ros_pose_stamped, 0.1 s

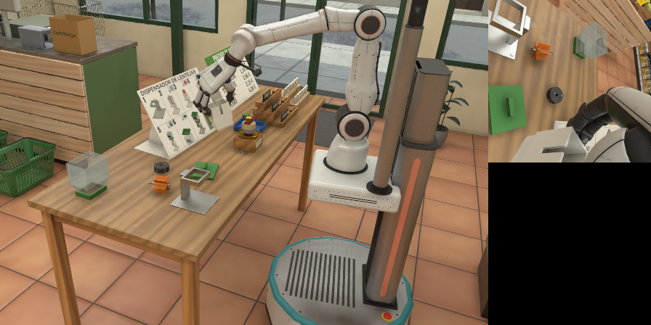R 573 26 242, 8 -46 -89, 75 62 -25, 70, tips 22 19 177, 34 110 178, 9 110 178, -14 61 79, -31 60 72. Base. Camera 149 1559 851, 17 -86 -47, -97 -22 4
pose: {position: {x: 0.5733, y: 0.0265, z: 0.2415}, orientation: {x: 0.391, y: 0.889, z: -0.198, w: 0.135}}
gripper: {position: 0.0701}
thumb: {thumb_x: 0.0216, thumb_y: 0.0187, thumb_z: 0.1765}
index: {index_x: 0.0335, index_y: 0.1101, index_z: 0.1779}
middle: {middle_x: 0.0087, middle_y: 0.1101, middle_z: 0.1778}
ring: {ring_x: -0.0140, ring_y: 0.0614, ring_z: 0.0794}
little: {little_x: -0.0314, little_y: 0.0597, little_z: 0.0724}
base: {forward: 0.0000, left: 0.0000, turn_left: 0.000}

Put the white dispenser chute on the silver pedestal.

pose: {position: {x: 0.5700, y: 0.0812, z: 0.2394}, orientation: {x: 0.345, y: 0.912, z: -0.177, w: 0.131}}
gripper: {position: 0.0554}
thumb: {thumb_x: 0.0227, thumb_y: 0.0455, thumb_z: 0.1726}
index: {index_x: 0.0324, index_y: 0.0964, index_z: 0.1761}
middle: {middle_x: 0.0089, middle_y: 0.0965, middle_z: 0.1749}
ring: {ring_x: -0.0141, ring_y: 0.0618, ring_z: 0.0791}
little: {little_x: -0.0309, little_y: 0.0597, little_z: 0.0725}
base: {forward: -0.0002, left: 0.0000, turn_left: 0.000}
